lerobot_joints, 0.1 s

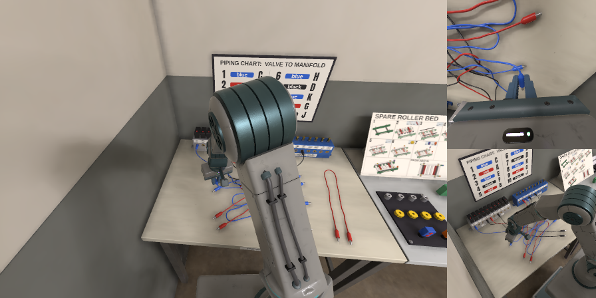R joints -38 25 -20 120 19 26 -16, 499 167 93, 18 7 -98, -34 94 0, 12. Torso joints 507. Base. Camera 7 148 706, 75 -2 -66, -2 -100 0
{"j1.pos": -37.7, "j2.pos": 24.8, "j3.pos": -20.0, "j4.pos": 119.8, "j5.pos": 19.2, "j6.pos": 26.5, "j7.pos": -16.2, "grip.pos": 11, "t1.pos": 507.4, "forward.pos": 0.0, "left.pos": 0.0, "turn_left.pos": 0.0}

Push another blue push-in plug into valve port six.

{"j1.pos": -44.7, "j2.pos": 27.1, "j3.pos": -28.8, "j4.pos": 116.3, "j5.pos": 19.1, "j6.pos": 29.8, "j7.pos": 2.6, "grip.pos": 0, "t1.pos": 507.5, "forward.pos": 0.0, "left.pos": 0.0, "turn_left.pos": 0.0}
